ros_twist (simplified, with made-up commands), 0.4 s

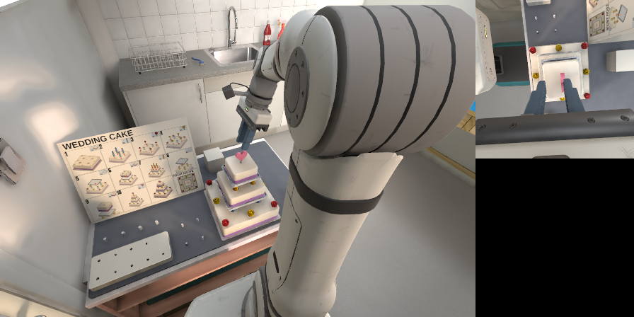R 442 -66 357, -1 30 -95, 100 3 0, 26. Base. Camera 2 120 744, 68 -26 -69, -36 -93 0

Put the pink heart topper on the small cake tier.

twist: {linear: {x: -0.183, y: 0.029, z: 0.032}, angular: {x: 0.00, y: 0.00, z: 0.02}}
gripper: {position: 0.066}
cmd_vel: {linear: {x: 0.000, y: 0.000}, angular: {z: 0.000}}
